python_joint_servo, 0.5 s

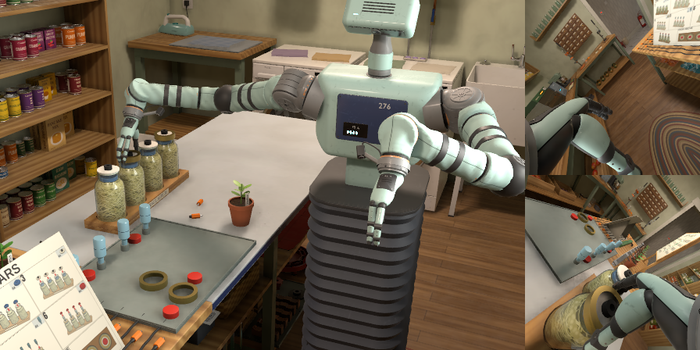R joints -39 59 62 61 128 -97 -43, 82 -759 189, 1 -5 -100, 100 9 0, 81, tips 13 -10 103, 18 89 104, 3 90 106. L joints 70 39 -42 98 85 -118 96, 554 109 323, 0 0 -100, -100 0 0, 81, tips 13 10 103, 18 -89 104, 3 -90 105. Torso joints 314. Base. Camera 1678 261 901, -87 -31 -39, -34 94 2
right.servo_j([-0.687, 1.029, 1.080, 1.065, 2.226, -1.688, -0.747])
right.gripper.move(0.081)
right.move_thumb(0.013, -0.010, 0.103)
right.move_index(0.018, 0.089, 0.104)
right.move_middle(0.003, 0.090, 0.106)
left.servo_j([1.230, 0.683, -0.726, 1.706, 1.481, -2.052, 1.668])
left.gripper.move(0.081)
left.move_thumb(0.013, 0.010, 0.103)
left.move_index(0.018, -0.089, 0.104)
left.move_middle(0.003, -0.090, 0.105)
torso.move(0.314)
base.move(0.000, 0.000, 0.000)

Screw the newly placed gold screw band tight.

right.servo_j([-0.534, 1.183, 0.992, 0.720, 2.424, -2.048, -1.026])
right.gripper.move(0.070)
right.move_thumb(0.013, -0.004, 0.105)
right.move_index(0.018, 0.081, 0.106)
right.move_middle(0.003, 0.080, 0.106)
